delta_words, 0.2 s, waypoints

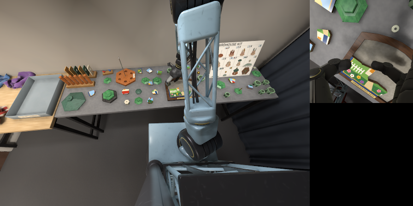R 151 730 569, -15 99 -8, 77 17 62, 47, tips 0 -36 158, 30 125 157, 0 34 160, -30 124 157. Base. Head -2 63. Camera 804, 0 89 45, 100 0 0

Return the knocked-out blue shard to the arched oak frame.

R left 73 down 10 away 18 tipaway 6 ccw 18 tipright 4 close 1t500500500i500500500m500500500r500500500 B500500500 E501500
